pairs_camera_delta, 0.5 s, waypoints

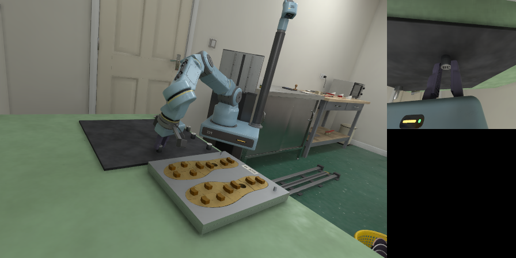R -119 54 745, -40 79 45, -59 15 -79, 19. Camera 336, 17 -94 -31

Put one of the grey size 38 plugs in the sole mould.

position x=+26 y=-29 z=-25 rotation rx=+1.4 ry=-7.6 rz=-2.5 grip=-19
